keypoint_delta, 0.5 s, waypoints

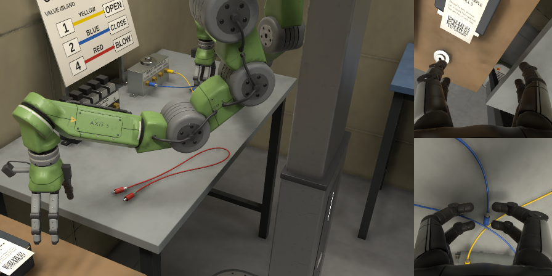R 16 801 1700, 0 100 0, -26 0 -96, 28, tips 19 -22 130, 18 22 130, -18 22 131, -18 -22 130. L -315 730 850, 0 100 0, -2 0 100, 126, tips 18 74 147, 18 -74 147, -18 -74 147, -18 74 147. Base. Camera 836, 2 52 85, 100 -3 0

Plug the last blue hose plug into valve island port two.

R501504491501500495498500506t500501500i500500500m500500500r500500500 L500500500 B500500500
